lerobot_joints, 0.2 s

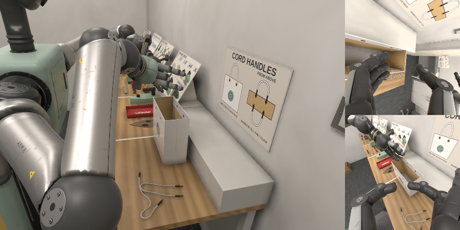R joints 75 62 -29 143 -64 10 -148, 429 -72 448, 43 78 -45, 86 -50 -4, 20, tips 0 -20 128, 23 103 129, 0 17 130, -23 103 129. L joints 110 70 -91 125 -48 11 -103, 539 149 346, 44 -64 -63, 0 -70 72, 56, tips 0 38 145, 23 -36 147, 0 -36 147, -23 -36 147. Torso joints 719. Base. Camera 299 -759 659, 26 86 -45, 96 -27 4
{"right_j1.pos": 75.2, "right_j2.pos": 62.4, "right_j3.pos": -29.2, "right_j4.pos": 142.7, "right_j5.pos": -64.2, "right_j6.pos": 9.8, "right_j7.pos": -147.7, "right_grip.pos": 16, "right_thumb_x.pos": 0.0, "right_thumb_y.pos": -20.1, "right_thumb_z.pos": 128.4, "right_index_x.pos": 23.0, "right_index_y.pos": 102.6, "right_index_z.pos": 129.0, "right_middle_x.pos": 0.0, "right_middle_y.pos": 17.4, "right_middle_z.pos": 130.5, "right_ring_x.pos": -23.0, "right_ring_y.pos": 102.6, "right_ring_z.pos": 129.0, "left_j1.pos": 109.6, "left_j2.pos": 70.4, "left_j3.pos": -91.3, "left_j4.pos": 125.2, "left_j5.pos": -48.0, "left_j6.pos": 11.2, "left_j7.pos": -102.6, "left_grip.pos": 44, "left_thumb_x.pos": 0.0, "left_thumb_y.pos": 37.6, "left_thumb_z.pos": 145.2, "left_index_x.pos": 23.0, "left_index_y.pos": -35.9, "left_index_z.pos": 146.6, "left_middle_x.pos": 0.0, "left_middle_y.pos": -35.9, "left_middle_z.pos": 146.6, "left_ring_x.pos": -23.0, "left_ring_y.pos": -35.9, "left_ring_z.pos": 146.6, "t1.pos": 718.7, "forward.pos": 0.0, "left.pos": 0.0, "turn_left.pos": 0.0}

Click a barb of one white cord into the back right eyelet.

{"right_j1.pos": 75.0, "right_j2.pos": 62.5, "right_j3.pos": -29.2, "right_j4.pos": 142.8, "right_j5.pos": -64.1, "right_j6.pos": 9.7, "right_j7.pos": -147.8, "right_grip.pos": 16, "right_thumb_x.pos": 0.0, "right_thumb_y.pos": -19.9, "right_thumb_z.pos": 128.5, "right_index_x.pos": 23.0, "right_index_y.pos": 102.6, "right_index_z.pos": 128.9, "right_middle_x.pos": 0.0, "right_middle_y.pos": 17.5, "right_middle_z.pos": 130.2, "right_ring_x.pos": -23.0, "right_ring_y.pos": 102.6, "right_ring_z.pos": 128.9, "left_j1.pos": 114.9, "left_j2.pos": 62.6, "left_j3.pos": -96.2, "left_j4.pos": 122.9, "left_j5.pos": -50.1, "left_j6.pos": 11.9, "left_j7.pos": -94.8, "left_grip.pos": 45, "left_thumb_x.pos": 0.0, "left_thumb_y.pos": 37.3, "left_thumb_z.pos": 145.2, "left_index_x.pos": 23.0, "left_index_y.pos": -35.7, "left_index_z.pos": 146.9, "left_middle_x.pos": 0.0, "left_middle_y.pos": -35.7, "left_middle_z.pos": 146.9, "left_ring_x.pos": -23.0, "left_ring_y.pos": -35.7, "left_ring_z.pos": 146.9, "t1.pos": 719.5, "forward.pos": 0.0, "left.pos": 0.0, "turn_left.pos": 0.0}
